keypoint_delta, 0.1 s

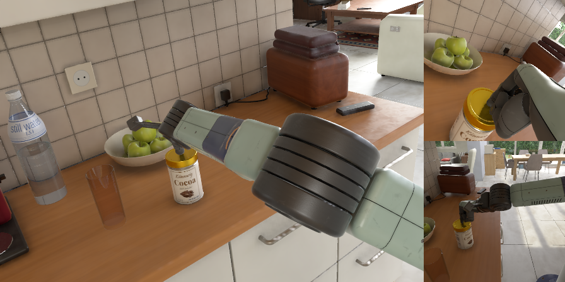R -132 443 850, -18 92 36, 11 -34 93, 0, tips 21 44 81, 17 47 124, 6 44 75, -10 40 66, -23 39 60. Camera 1434, -6 45 89, 99 13 0

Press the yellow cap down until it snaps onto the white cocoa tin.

R500517501500500498500500498t500500500i499501500m501499501r500499500l500500500
